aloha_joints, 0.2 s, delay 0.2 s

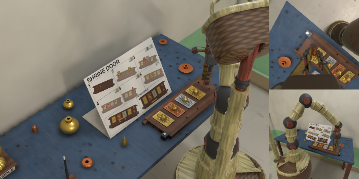R joints 62 3 28 100 1 50 89, 270 -440 101, 1 2 -100, -48 88 1, 20. Torso joints 93. Base. Camera -198 1003 1422, 38 -62 -69, -85 -52 1
[1.083, 0.046, 0.491, 1.746, 0.025, 0.865, 1.546, 0.15, 0.093, 0.000, 0.000, 0.000]

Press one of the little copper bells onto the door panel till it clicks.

[1.116, 0.097, 0.503, 1.709, 0.016, 0.832, 1.519, 0.07, 0.093, 0.000, 0.000, 0.000]
